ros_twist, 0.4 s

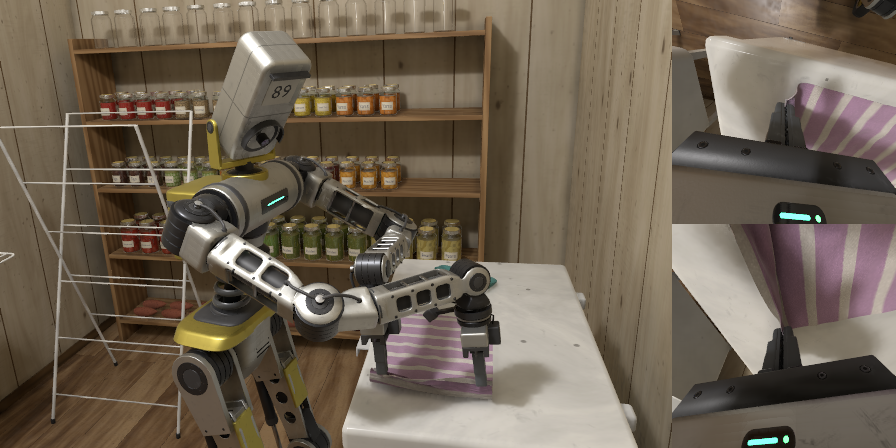R 576 -66 902, 14 -2 -99, -15 99 -4, 2. L 383 -93 905, 10 -6 -99, -15 99 -7, 2. Base. Camera 730 -1067 1535, -39 87 -30, 92 39 -4

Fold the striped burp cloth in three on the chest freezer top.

right_twist: {linear: {x: -0.013, y: 0.077, z: 0.054}, angular: {x: -0.16, y: -0.07, z: 0.01}}
right_gripper: {position: 0.002}
left_twist: {linear: {x: -0.012, y: 0.079, z: 0.054}, angular: {x: -0.32, y: -0.05, z: 0.01}}
left_gripper: {position: 0.000}
cmd_vel: {linear: {x: 0.000, y: 0.000}, angular: {z: 0.000}}
